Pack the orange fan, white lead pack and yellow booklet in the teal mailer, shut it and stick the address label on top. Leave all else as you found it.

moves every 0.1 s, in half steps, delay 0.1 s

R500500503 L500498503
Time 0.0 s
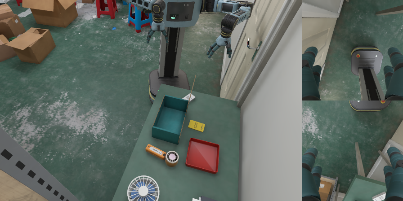C551 R511683537500600500600500506112t519434631i519566631m481566631r481434631e445622576 L610687502500600500400500494112t519566631i519434631m481434631r481566631e653642565

R502500503
R511502504501496494500
R526506505501492484500
R543508507502488473500
R563510510501482462500
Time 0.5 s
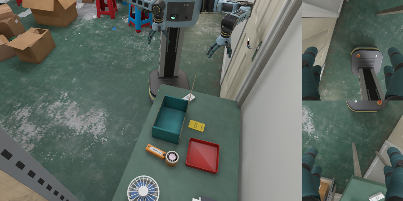C551 R514684537506600500599494509112t519434631i519566631m481566631r481434631e445622576 L609687503500600500400500494112t519566631i519434631m481434631r481566631e653642565

R581506511500478450500
R598498513497476440500e487532493
R610486512494478426500e484538495
R617468509490480417500
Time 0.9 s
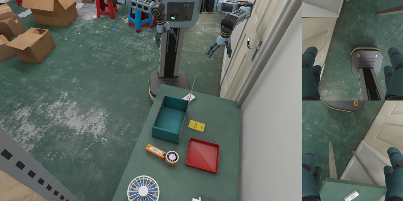C551 R530685539535594503591465522112t519434631i519566631m481566631r481434631e443627574 L609687502500600500400500494112t519566631i519434631m481434631r481566631e653642565

R616446500484486409500
R604424488476496403500
R587404472471508399500
R558390451466524400500e471564515
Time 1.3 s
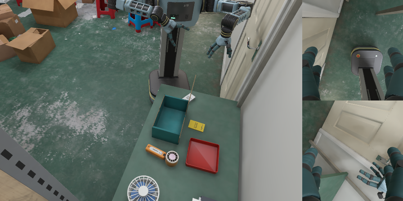C551 R551674538579562499559426534112t519434631i519566631m481566631r481434631e440635573 L609687502500600500400500494112t519566631i519434631m481434631r481566631e653642565

R521382426462542404500e473560521
R479386403459560410500
R435398386462580424500e473562528
R407418375476592435500e487548515
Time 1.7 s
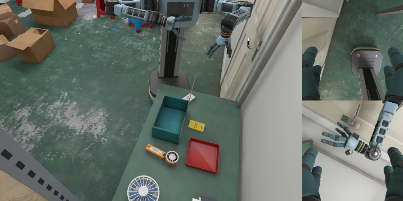C551 R554653524594507467522413543112t519434631i519566631m481566631r481434631e435646576 L610687503500600500400500494112t519566631i519434631m481434631r481566631e653643565

R413448373506596448500e505528484
R450488382537584456500e538506441
R497530404563566470500e562492413
R530568434576552485500e574484406
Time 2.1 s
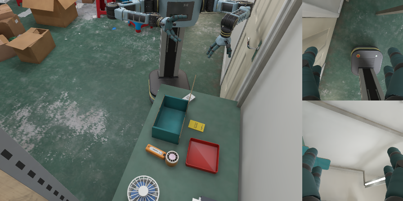C551 R541644501563486423513405528112t519434631i519566631m481566631r481434631e435652575 L609687503500600500400500494112t519566631i519434631m481434631r481566631e653642565

R544594469584544501500e582480410
R542614503588538513500e585482420
R527620525591534521500e577498433
R498616534595530518500e558518454
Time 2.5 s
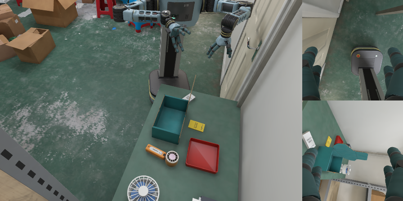C551 R547659494543522412513403482112t519434631i519566631m481566631r481434631e449649559 L610687502500600500400500494112t519566631i519434631m481434631r481566631e653642565

R469604531598526510500e532546473
R447592533600522499500e508562491
R438578537598516490500e495570504
R440560543592510485500e488568511
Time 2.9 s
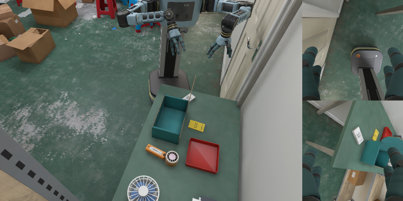C551 R542682501526576441510437423112t519434631i519566631m481566631r481434631e455655553 L610687502500600500400500494112t519566631i519434631m481434631r481566631e653642565

R450542546581504481500e487560515
R457528546570500479500e489552516
R464516542558496481500e489544516
R472508536545494483500e494534512
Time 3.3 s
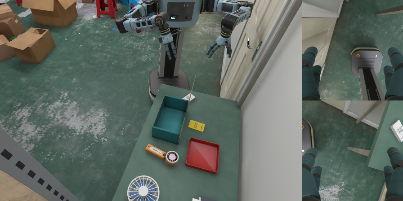C551 R533690510535592483504480402112t519434631i519566631m481566631r481434631e453666556 L609687503500600500400500494112t519566631i519434631m481434631r481566631e653642565

R478502527533496485500e496528511
R486500518522498489500e498518507
R492498509e500510503
R496500505
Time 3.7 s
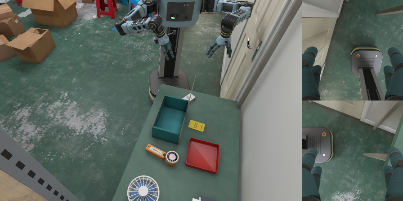C551 R530691515544590502506499400112t519434631i519566631m481566631r481434631e452671558 L609687502500600500400500494112t519566631i519434631m481434631r481566631e653642565

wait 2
R498498501500500500500
hold
Rt500507500i500493500m500493500r500507500 L494500505500494500500t500493500i500507500m500507500r500493500
R501500502t500512500i500488500m500488500r500512500 L469498521500468500500t500488500i500512500m500512500r500488500
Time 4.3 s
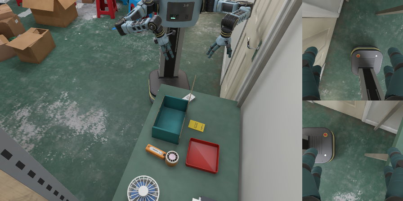C551 R529690515544590502506500400112t519434631i519566631m481566631r481434631e451672559 L609687502500600500400500494112t519566631i519434631m481434631r481566631e653642565

Rt500511500i500489500m500489500r500511500 L439496539500440500500t500489500i500512500m500512500r500488500
Rt500511500i500489500m500489500r500511500 L419496549500422500500t500489500i500511500m500511500r500489500
Rt500511500i500489500m500489500r500511500 L414498553500416500500t500489500i500511500m500511500r500489500
R500498503t500511500i500489500m500489500r500511500 L413500551500414500500t500489500i500511500m500511500r500489500
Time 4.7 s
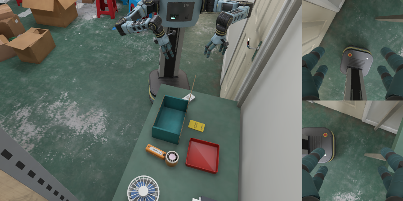C551 R530691515544590502506500400089t519448631i519553631m481553631r481447631e452672558 L601686508500600500406500465089t519552631i519447631m481447631r481553631e652641564

Rt500511500i500489500m500489500r500511500 L422502547500420500500t500497500i500506500m500506500r500494500
Rt500511500i500489500m500489500r500511500 L449502532498446501500t500488499i500520499m500520499r500480499
Rt500511500i500489500m500489500r500511500 L475500517501472502500t500496500i500505500m500505500r500495500
Rt500511500i500489500m500489500r500511500 L495500506501492502500t500486498i500520497m500520497r500480497
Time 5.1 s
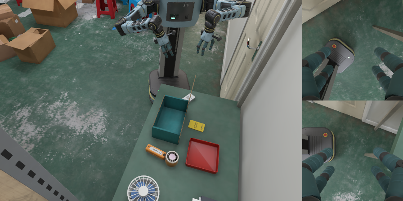C551 R529691515544590502506500400062t519462631i519540632m481540632r481460632e452672558 L587687515501600499432500427066t519542631i519459632m481459632r481541632e648640562

Rt500505500i500490500m500490500r500510500 Lt500504500i500494500m500494500r500506500
Rt500504499i500494499m500495499r500505499
Rt500504499i500496499m500496499r500504499
Rt500508498i500490497m500490497r500510497
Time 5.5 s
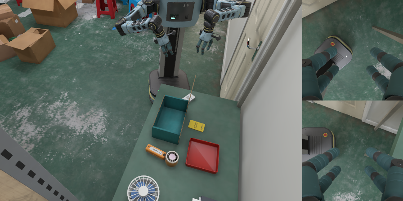C551 R530691515544590502506500400041t519471631i519529631m481529631r481471631e452672558 L586687516500600500435500424058t519539631i519464631m481464631r481536631e648640561

R500498503t500502499i500495499m500495499r500505499 L500498503
R501498504t500498501i500501501m500501501r500499501
L501498504
hold
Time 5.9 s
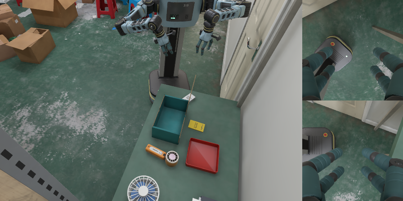C551 R529690515544590502506500400032t519475630i519524630m481524630r481476630e451672559 L586687516500600500435500424066t519541631i519459631m481459631r481541631e648640561

Rt500499500i500502500
L501498502
hold
R500494503e502494499 L501494502e497488500
R500480503e502480499 L500480503e497474500
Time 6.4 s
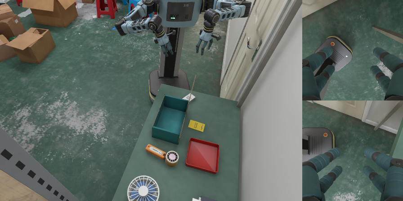C551 R530690515544590502506500400038t519473631i519527631m481527631r481473631e451672559 L587686516500600500435500424066t519541631i519459631m481459631r481541631e648640562

R500460503e503464498 L500462503e497460500
R500446503e505452496 L500446503e497452500
R500438503e506448495 L500438503e497448500
R501444502e505448496 L501442502e497450500
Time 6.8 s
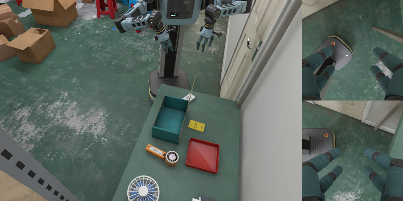C551 R529683515544590502506500400038t519473631i519527631m481527631r481473631e451666558 L586679516500600500435500424066t519541631i519459631m481459631r481541631e648633562

R501450502e503452498 L501450502e499454498
R501466502e501456502 L501464502e500458497
hold
R500494503 L500494503
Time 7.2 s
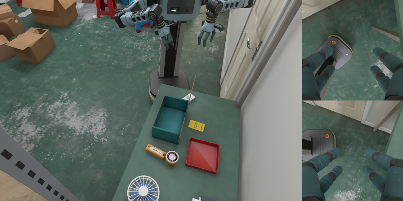C551 R530675515544590502506500400038t519473631i519527631m481527631r481473631e452657558 L587671516500600500435500424066t519541631i519459631m481459631r481541631e648625562

hold
hold
hold
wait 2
B502497500
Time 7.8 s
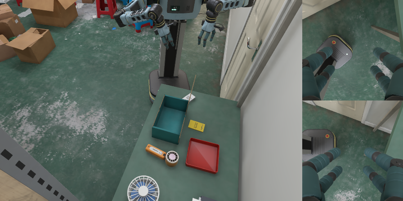C551 R529675515544590502506500400038t519473631i519527631m481527631r481473631e451656559 L586671516500600500435500424066t519541631i519459631m481459631r481541631e648623562

B506493501
B510489501
B514485501
B518481502
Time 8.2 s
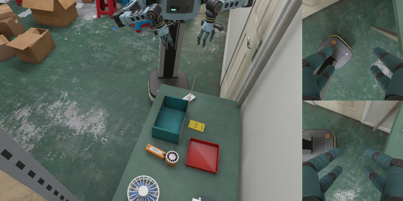C551 R528675513544590502506500400038t519473631i519527631m481527631r481473631e449656556 L585671514500600500435500424066t519541631i519459631m481459631r481541631e645623559

B521477502
B524473502
B527469503
B530466504
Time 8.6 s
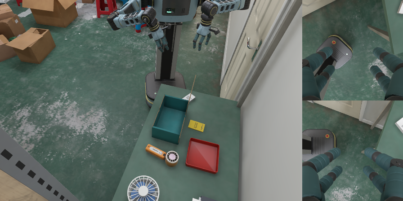C551 R519675503544590503506500400038t519473631i519527631m481527631r481473631e440656546 L576671504500600500435500424066t519541631i519459631m481459631r481541631e636623550

B533463503
B536460503
B539457504
B541455504
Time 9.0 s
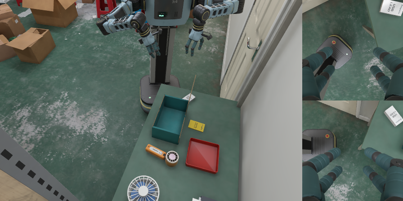C551 R505675488544590503507500400038t519473631i519527631m481527631r481473631e426656530 L562671490500600500436500423066t519541631i519459631m481459631r481541631e622623536

B543453504
B545451505
B547449505
B548447505
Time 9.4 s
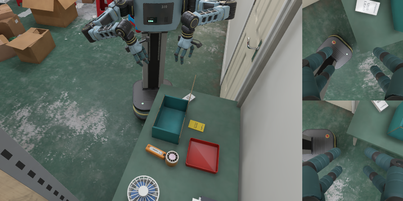C551 R488675467544590504509500400038t519473631i519527631m481527631r481473631e408656508 L545671470500600500437500422066t519541631i519459631m481459631r481541631e604623517

B548446505
B549445505
B550445505
B550445505
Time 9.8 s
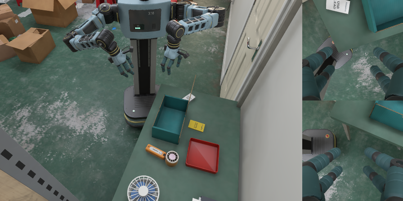C551 R468675444544590504510500401038t519473631i519527631m481527631r481473631e388656484 L525671447500600500438500421066t519541631i519459631m481459631r481541631e584623496

B550445505
B549446505
B548447505
B547448505
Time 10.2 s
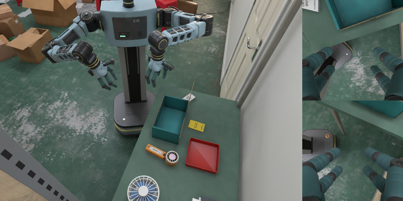C551 R448675419544590505512500401038t519473631i519527631m481527631r481473631e368656458 L505671423500600500440500420066t519541631i519459631m481459631r481541631e564623473

B546449504
B545450504
B543452504
B540455504
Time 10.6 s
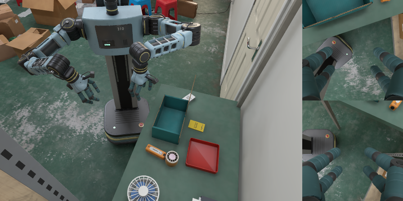C551 R430675396544590506513500401038t519473631i519527631m481527631r481473631e349656434 L487671401500600500441500420066t519541631i519459631m481459631r481541631e545623451

B538458504
B536461504
B533464504
B530467503
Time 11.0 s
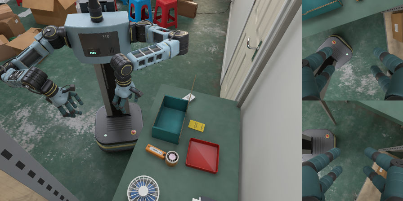C551 R415675377544590506514500401038t519473631i519527631m481527631r481473631e334656413 L472671383500600500442500419066t519541631i519459631m481459631r481541631e529623433

R502498503 B527470503
B523474502
B519478502
B516482502
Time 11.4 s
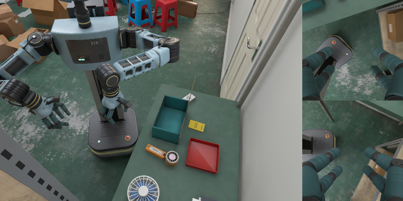C551 R405675363544590507515500401038t519473631i519527631m481527631r481473631e323656399 L462671369500600500442500418066t519541631i519459631m481459631r481541631e519623421

B513486501
B510490501
B506494501
hold
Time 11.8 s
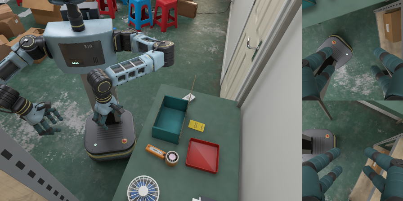C551 R400675356544590507516500401038t519473631i519527631m481527631r481473631e318656392 L457671362500600500443500418066t519541631i519459631m481459631r481541631e513623414

hold
L521510501
L541526491
L569544482
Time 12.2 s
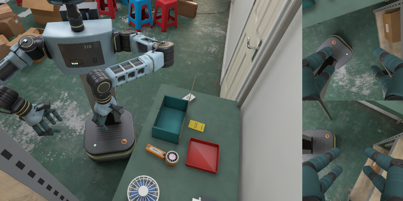C551 R400675356543590507516500401038t519473631i519527631m481527631r481473631e318656391 L457671362500600500443500418066t519541631i519459631m481459631r481541631e513624414

L590556476
L605562476
L610564476
L610566476499498498500
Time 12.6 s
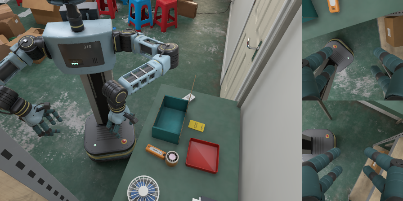C551 R400675355543590507516500401038t519473631i519527631m481527631r481473631e318656391 L472680358499600500443500418066t519541631i519459631m481459631r481541631e520629418

L607566479
L605570480
L604574481
L598578483
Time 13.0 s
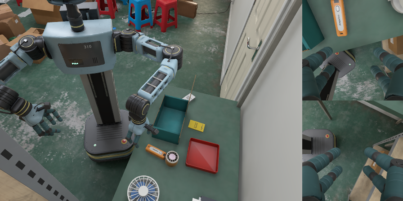C551 R400675355543590507516500401038t519473631i519527631m481527631r481473631e318656391 L491693353500600500443500418066t519541631i519459631m481459631r481541631e525635423

L592582485
L568576491
L545564493
L520538497
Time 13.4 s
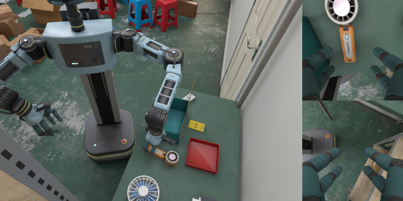C551 R400675355543590507516500401038t519473631i519527631m481527631r481473631e318656391 L508707351499600501443500418066t519541631i519459631m481459631r481541631e526641424

hold
L498502501
hold
hold
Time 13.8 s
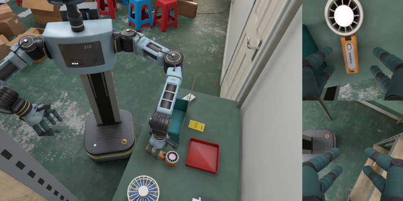C551 R400675355543590507516500401038t519473631i519527631m481527631r481473631e318656391 L510712350500600500443500418066t519541631i519459631m481459631r481541631e526643424

hold
Le498492497
R498500501 L496498501
hold
hold
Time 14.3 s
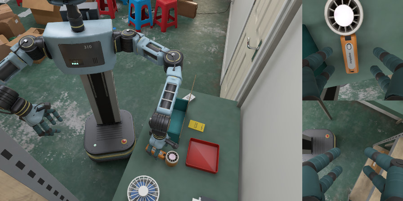C551 R400675355543590507516500401038t519473631i519527631m481527631r481473631e318656391 L510712350500600500443500418066t519541631i519459631m481459631r481541631e526642424

hold
L502522509t500495500i500504500m500504500r500495500
L502546516
L502562516t500495500i500504500m500504500
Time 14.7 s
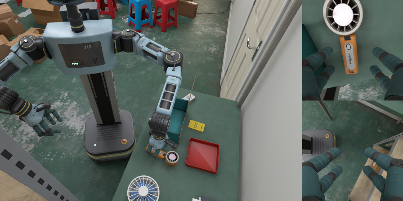C551 R400675355543590507516500401038t519473631i519527631m481527631r481473631e318656391 L510714350500600500443500418062t519539631i519461631m481461631r481539631e526642424

L500562510t500495500i500505500m500505500r500495500
L499548506t500495500i500505500m500505500r500495500
L498532501t500495500i500505500m500505500r500495500
L498516501t500495500i500505500m500505500r500495500
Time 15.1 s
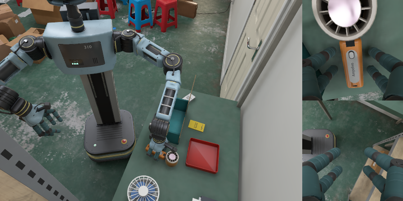C551 R400675355543590507516500401038t519473631i519527631m481527631r481473631e318656391 L510725352500600500443500418051t519533631i519466631m481466631r481534631e525646424

Lt500495500i500505500m500505500r500495500
Lt500495500i500506500m500506500r500494500
Lt500495500i500506500m500506500r500494500
Lt500495500i500506500m500506500r500494500
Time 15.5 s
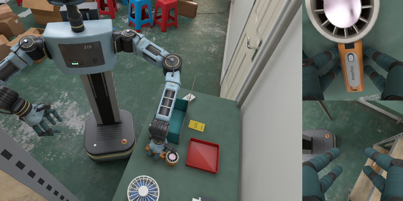C551 R400675355543590507516500401038t519473631i519527631m481527631r481473631e318656391 L510726352500600500443500418039t519527631i519472632m481472632r481528632e525647423

Lt500495500i500501500m500506500r500494500
Lt500495500m500506499r500499499
Lt500495500m500501499
Lt500495498i500512497m500510497r500489497
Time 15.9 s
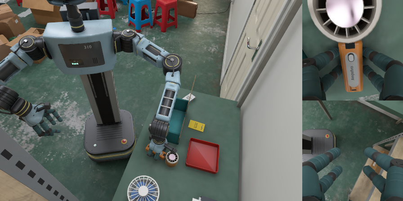C551 R400675355543590507516500401038t519473631i519527631m481527631r481473631e318656391 L510726352500600500443500418033t519522631i519473632m481476632r481525632e525647423

Lt500490496i500522493m500519493r500479493
Lt500485494i500529489m500527489r500473490
L500496503i500527490m500526490
L500484503m500525490
